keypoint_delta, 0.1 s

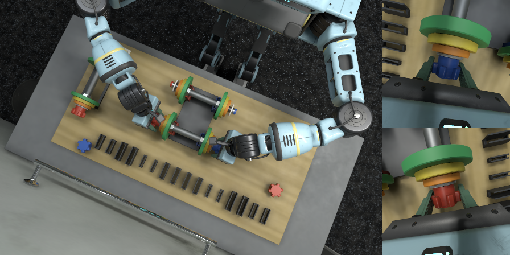R -139 1095 151, 26 93 -26, -40 -14 -91, 53. L 92 1095 52, -36 93 1, 39 14 91, 54. Base. Camera 1160, -1 99 12, 100 1 0

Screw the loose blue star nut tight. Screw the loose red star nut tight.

R499499497498499497506505514 L501500503494500485502500504 B500500500
